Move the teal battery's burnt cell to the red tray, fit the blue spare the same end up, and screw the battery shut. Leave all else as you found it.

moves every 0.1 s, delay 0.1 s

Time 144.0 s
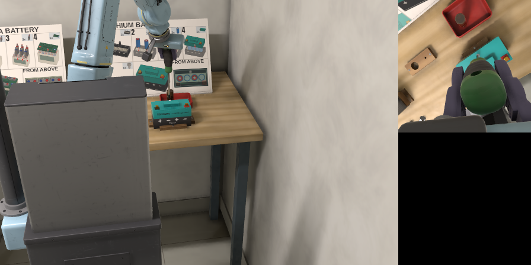C531 R471654626510590543598500478032e445553549

R500500497500475500500
R500500496500473500500
R500500495500471500500e527505494
R500500495500470500500e525506496
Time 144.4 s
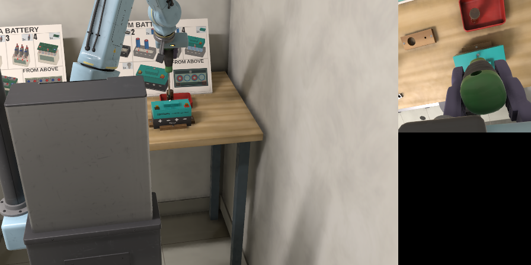C531 R471654625491590543598500521032e457554544

R500500495500465500500e529510498
R502500494500457500500e534514500
R504500493500450500500e536518505
R505501494500445500500
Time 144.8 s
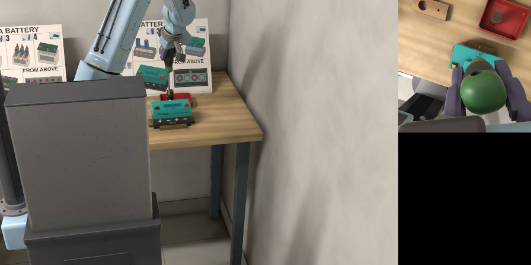C531 R471654622472590534577500564032e470558544

R506501494500443500500
R508501495500442500500
R508501497500449500500
R504501499500471499500
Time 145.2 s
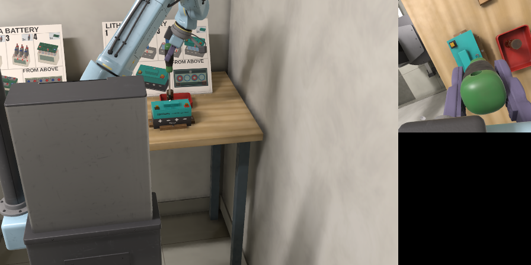C531 R473654620455590501503500600032e484569550

hold
R500500500500499500500
R501500500
hold
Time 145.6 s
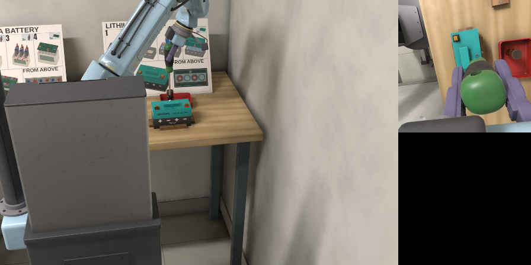C531 R475655620457590490477500597032e486572553

R499501500
R500505500
R499508500500507500500
R496505501500529500500
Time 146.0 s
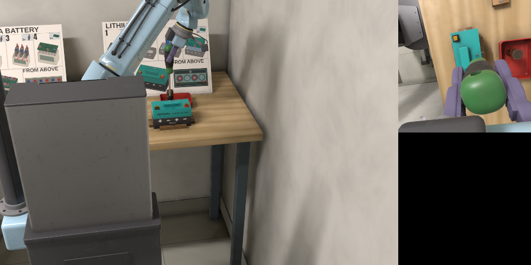C531 R475656620457590490478500598032e487573554

R493501503500549500500
R492500505500558501500
R493500506499557501500
R495500507499556501500
